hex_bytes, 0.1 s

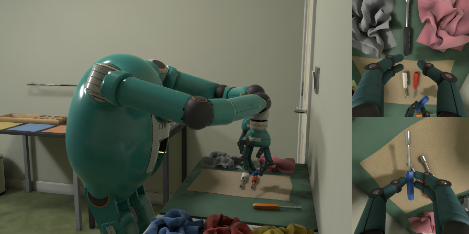R 274 415 1283, -2 100 0, -74 -1 67, 13, tips 0 -16 145, 12 14 146, -12 14 147. L 294 406 1466, -2 100 0, 95 2 -31, 28, tips 0 23 145, 12 -22 147, -12 -22 146. Base. Camera 1299, 0 17 98, 100 1 0

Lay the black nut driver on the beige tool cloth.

7BB8438017FA80974DFFF8008008008008008008008008008507EE807800800800C62800800800800800800800800800800800800
